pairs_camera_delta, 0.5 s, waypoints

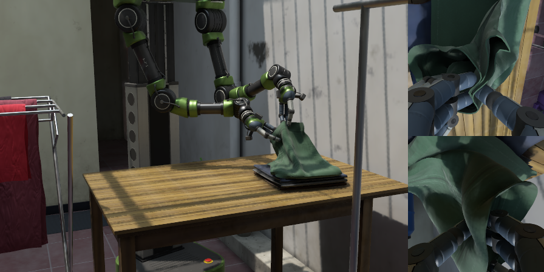R 301 11 1925, 77 53 -35, 51 -19 84, 0, tips 0 -9 147, 12 7 148, -12 6 148. L 337 -53 1899, 1 98 -19, 22 -19 -96, 0, tips 0 6 146, 12 -8 148, -12 -9 147. Base. Camera 1328, -1 -98 -18

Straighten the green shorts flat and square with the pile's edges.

R: position x=-36 y=-3 z=-25 rotation rx=-11.7 ry=-16.3 rz=+19.0 thumb thumb_x=+0 thumb_y=+21 thumb_z=-11 index index_x=+0 index_y=-16 index_z=-8 middle middle_x=+0 middle_y=-15 middle_z=-7 | L: position x=+0 y=+0 z=+0 thumb thumb_x=+0 thumb_y=-19 thumb_z=-10 index index_x=+0 index_y=+15 index_z=-7 middle middle_x=+0 middle_y=+15 middle_z=-7
